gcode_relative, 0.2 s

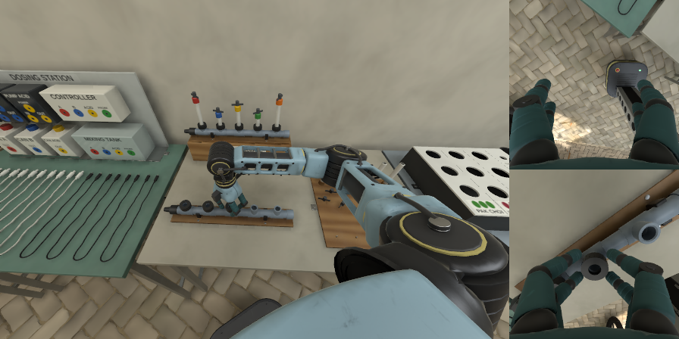R 435 -121 871, 0 0 -100, -92 -40 0, 32, tips 19 -24 131, 19 24 131, -19 24 131, -19 -24 131. L 328 377 1068, 0 0 -100, 0 -100 0, 112, tips 19 66 131, 19 -66 131, -19 -66 131, -19 66 131. Base. Head -29 47. Camera 122 -38 1389, 59 -34 -73, -49 -87 0

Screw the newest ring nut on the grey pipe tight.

T1 G91 G1 X-0.6 Y0.1 Z-0.1 A-0.2 B0.2 C25.7 S32.5
